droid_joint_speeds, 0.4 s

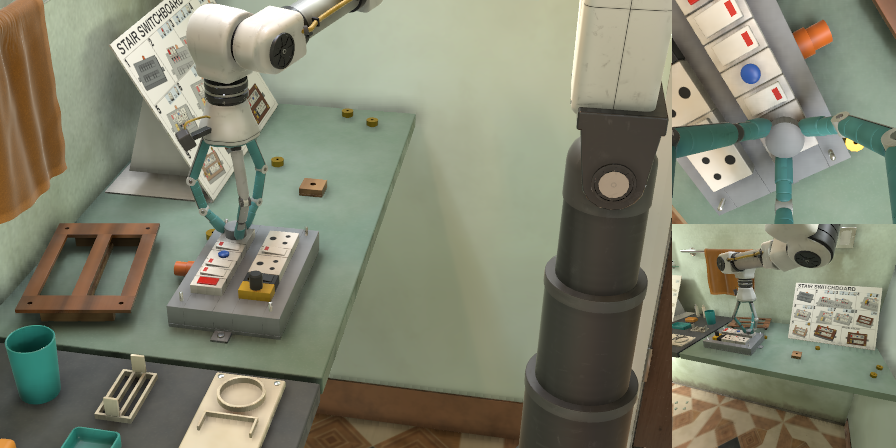R joints 56 40 -83 107 60 -83 124, 507 -143 61, 0 0 -100, 54 -84 0, 24, tips 0 -18 197, 16 10 198, -17 9 198. Torso joints 519. Base. Camera 88 1057 779, 19 -85 -49, -98 -21 -1

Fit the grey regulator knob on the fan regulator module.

[0.00, 0.00, 0.00, 0.00, 0.00, 0.00, 0.00, 0.83, 0.000, -0.081, 0.028, 0.099, 0.060, 0.047, -0.103, 0.058, 0.050, 0.000, 0.000, 0.000, 0.000]
